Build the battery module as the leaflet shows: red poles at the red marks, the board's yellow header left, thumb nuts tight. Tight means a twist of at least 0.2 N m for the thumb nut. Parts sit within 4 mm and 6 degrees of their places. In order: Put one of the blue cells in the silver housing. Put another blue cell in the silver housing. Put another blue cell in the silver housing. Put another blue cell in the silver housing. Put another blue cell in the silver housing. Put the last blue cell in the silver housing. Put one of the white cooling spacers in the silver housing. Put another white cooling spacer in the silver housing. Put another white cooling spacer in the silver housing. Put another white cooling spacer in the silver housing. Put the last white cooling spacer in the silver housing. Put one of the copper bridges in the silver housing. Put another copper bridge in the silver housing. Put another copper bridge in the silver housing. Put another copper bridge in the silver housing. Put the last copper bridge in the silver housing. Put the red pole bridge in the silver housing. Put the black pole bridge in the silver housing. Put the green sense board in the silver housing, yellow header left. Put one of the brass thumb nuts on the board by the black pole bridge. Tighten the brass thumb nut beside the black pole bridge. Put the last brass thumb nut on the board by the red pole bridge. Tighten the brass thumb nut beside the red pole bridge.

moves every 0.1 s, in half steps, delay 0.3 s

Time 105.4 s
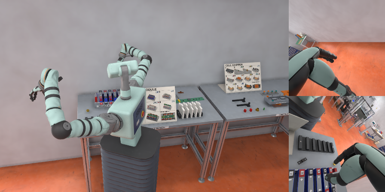C532 R457741743500600500448500415017t513519604i513560606m506536562e513701710 L367694540499600500596501471081t513510603i518411604m503410605e415692476

hold
B500500498
B498500490
B496500479
B495500468
B493500458
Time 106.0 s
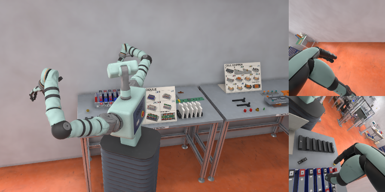C532 R458741743500600500447500415017t513519604i513560606m506536562e515701709 L367694540499600500596500471081t513510603i518411604m503410605e413692477

B491500449
B489501441
B488501435
B488500429
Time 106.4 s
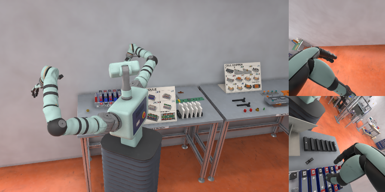C532 R478741744500600500438500421017t513519604i513560606m506536562e534701704 L366694553499600500592500460081t513510603i518411604m503410605e404692486

B487501426
B486501424
B487501423
B487501425
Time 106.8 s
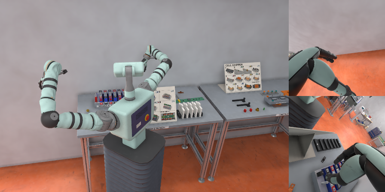C532 R517741740500600500423500436017t513519604i513560606m506536562e563701688 L367694576499600500582501442081t513510603i518411604m503410605e390692503

B487500428
B488500432
B489501438
B490501446
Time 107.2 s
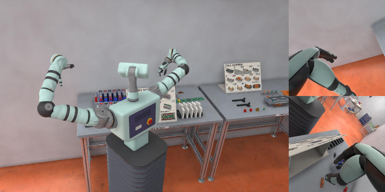C532 R558741726500600500410500456017t513519604i513560606m506536562e591701665 L374694601500600500566500425081t513510603i518411604m503410605e379692525

B492500455
B494500464
B496500474
B498500486
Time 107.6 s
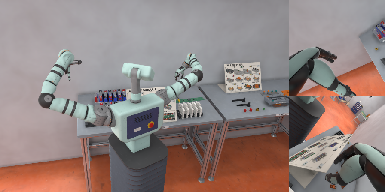C532 R587741708500600500404500473017t513519604i513560606m506536562e608701644 L384694619499600500551500414081t513510603i518411604m503410605e375692542

hold
hold
hold
hold
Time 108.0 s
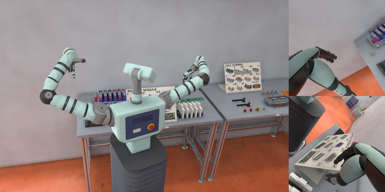C532 R597741700500600500402500479017t513519604i513560606m506536562e612701637 L388694625499600500545501411081t513510603i518411604m503410605e374692548

hold
hold
hold
hold
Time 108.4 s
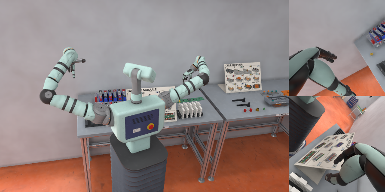C532 R597741701500600500402500479017t513519604i513560606m506536562e612701637 L388694626500600500545500411081t513510603i518411604m503410605e374692548

R497518499t500502500i500497500
R497542499t500504499i500495499
R497560499t500511498i501489498m500501499
R497576499t500501500i500499500m499501501
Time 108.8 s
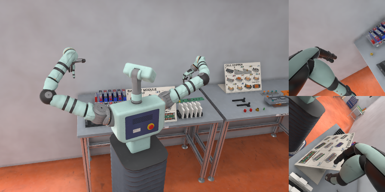C532 R597742701500600500402500479017t513519604i513560606m506536562e612701637 L388694625500600500545501411081t513510603i518411604m503410605e374692548

R498588501502498499500
R496594502i499505501
R495592503
R494588501
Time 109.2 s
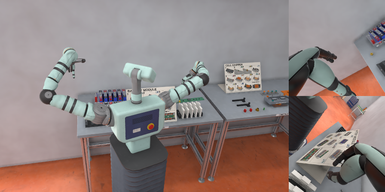C532 R596758701500600499402500479008t513525604i513554605m505537562e611703639 L388694625500600500545501411081t513510603i518411604m503410605e374692548

R496576500502498499500
R497564499
R497550499
R499538498
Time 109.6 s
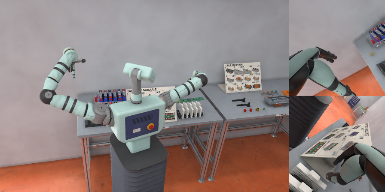C532 R595779702500600499403500478013t513521604i513557605m505537563e610708645 L388694626500600500545500411081t513510603i518411604m503410605e374692548

R499520498
hold
R499496498500500500500
hold
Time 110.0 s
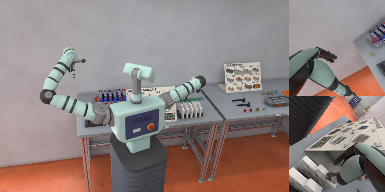C532 R595790703500600500403500477014t513521604i513557605m505537563e609712648 L388694625500600500545501411081t513510603i518411604m503410605e374692547

hold
R499506494
R499516494
R497522495
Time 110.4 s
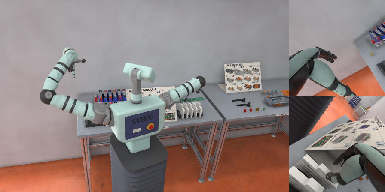C532 R595790703500600500403500477014t513521604i513557605m505537563e609712648 L388694625500600500545501411081t513510603i518411604m503410605e374692547

R497524495
R500522496
R501518497
R499510498
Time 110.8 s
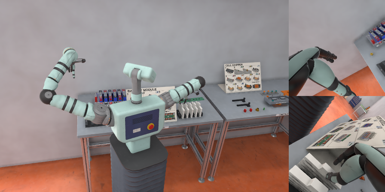C532 R594795702500600500403500477014t513521604i513557605m505537563e609714649 L388694625500600500545501411081t513510603i518411604m503410605e374692547

hold
hold
hold
Rt500505500i500495500
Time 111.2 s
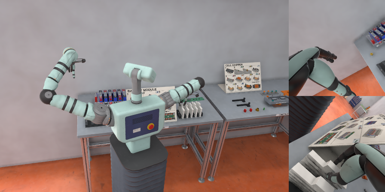C532 R594799702500600500403500477014t513521604i513557605m505537563e609716650 L388694625500600500545501411081t513510603i518411604m503410605e374692547

hold
Rt500505500i500494500
Rt500504500i501494500
Rt500504500i501494500
Rt500501500i500498500
Rt500505499i501494498m500499499
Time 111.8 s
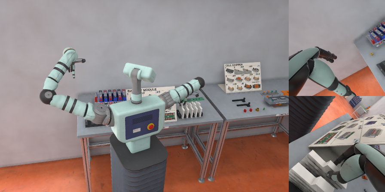C532 R594798702500600500403500477006t513526604i513552606m505537563e609716650 L388694625500600500545501411081t513510603i518411604m503410605e374692547

Rt501510497i502490496m500500497
Rt501514495i502487494
Ri502488495
Rt501515495i502487495m500500497
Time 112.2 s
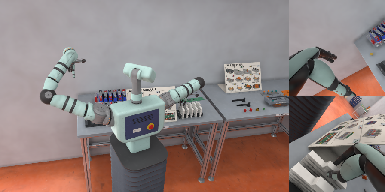C532 R594798702500600500403500477005t513526605i513550606m505537562e609716650 L388694625500600500545501411081t513510603i518411604m503410605e374692547

hold
Rt501514496
Rm500500497
hold
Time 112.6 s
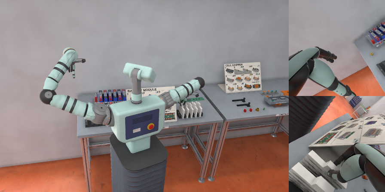C532 R594799702500600500403500477003t513527604i514549605m505537559e609716650 L388694626500600500545500411081t513510603i518411604m503410605e374692547

R501488497
R501474497i502486495m500500498
R498456496
R498440496t502513495m500500498
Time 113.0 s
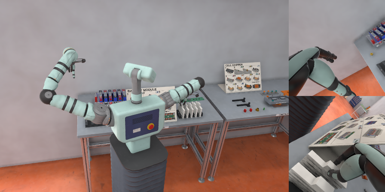C532 R594798702500600500403500477003t513528604i514550605m505537556e609715650 L388694625500600500545501411081t513510603i518411604m503410605e374692547

R498424496500502500500
R498408496500506500500
R499398498500508500500
R499392498499508503500
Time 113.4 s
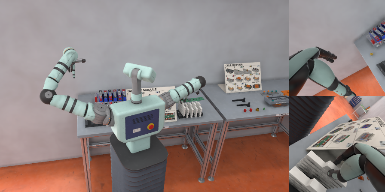C532 R594788702500600500403500477003t513528604i515550605m505537554e610709646 L388694626500600500545500411081t513510603i518411604m503410605e374692547

R498390496499508503500
R499388498500510500500
R497388499500510500500
R493388499498512501500e504494489
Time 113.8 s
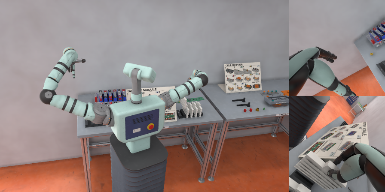C532 R594765702500600500401500483003t513528604i515550605m505537553e612702638 L388694625500600500545501411081t513510603i518411604m503410605e374692548

R482390504498512501500
R466396512500512500500
R450408520500514500500
R435418527500514500500
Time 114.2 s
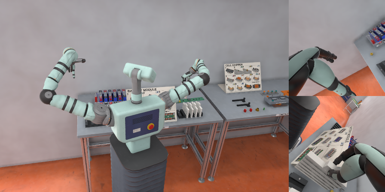C532 R593741702500600500400500492003t513528604i515550605m505537553e612700636 L388694625500600500545501411081t513510603i518411604m503410605e374691547

R422430532500514500500t503514496i501486495m500501499
R413442536501514502500
R408454539501512502500
R403466539501514502500
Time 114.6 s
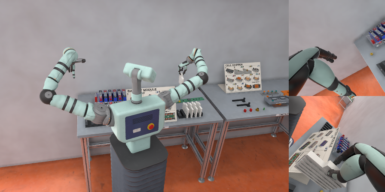C532 R581722708501600500400501502003t513528604i515550605m505537553e608701644 L388694625500600500545501411081t513510603i518411604m503410605e374692547

R403484539503514501500
R403504539503512501500
R406526540501512502500
R414548538501514502500
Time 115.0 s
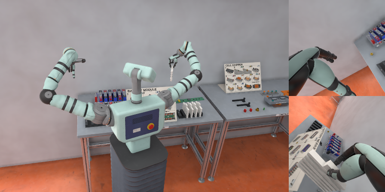C532 R561713718500600499401500513004t515528604i514550606m505538553e599703657 L388694626500600500545500411081t513510603i518411604m503410605e374692547

R421562534503512501500
R426572532503512501500
R427576529503512501500
R429578528503510501500
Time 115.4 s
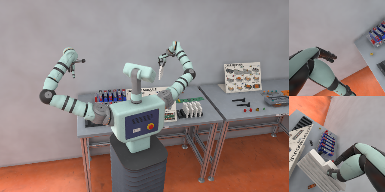C532 R541721727500600499403500523004t515528604i514550606m505538553e591708666 L388694625500600500545500411081t513510603i518411604m503410605e374692547

R432576529500508500500
R434574528500508500500
R443566524503506501500
R455552518503504501500
